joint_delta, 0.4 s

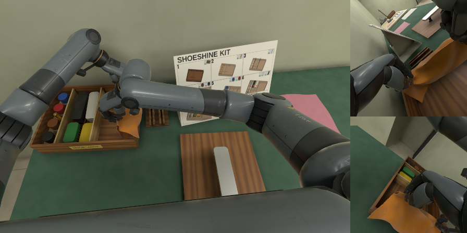R joints 52 20 -64 101 58 -61 -4, 451 171 143, 0 1 -100, 9 100 1, 0, tips 17 44 121, 24 57 124, 6 54 123, -14 43 57. L joints 48 38 -38 72 89 -80 -67, 620 158 119, 1 2 -100, 8 100 2, 0, tips 18 -43 122, 24 -57 125, 6 -54 124, -14 -43 57. Torso joints 721. Base. Head -6 58. Camera 119 -6 661, 52 -5 -85, -10 -100 0

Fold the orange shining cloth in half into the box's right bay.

R495477491460508533461500t503518492i499488495m500492496r500500500 L496511491494479502508500t502480491i499514494m500510495r500500500 B500500500 E501500
